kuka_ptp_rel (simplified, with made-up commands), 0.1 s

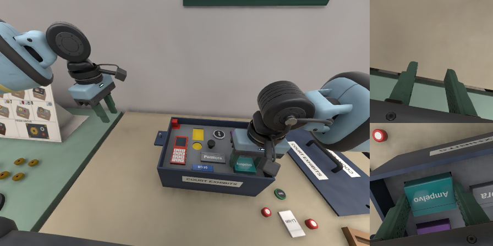R joints 128 41 -93 124 -81 89 -98, 403 -149 966, 0 0 -100, 1 100 0, 59. L joints 136 54 -93 102 103 -99 138, 498 294 1042, 0 0 -100, -100 1 0, 38. Torso joints 395. Base. Head 6 43. Camera 201 8 1304, 73 7 -68, 10 -100 0

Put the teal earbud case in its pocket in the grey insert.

R: GRIP(50.2)
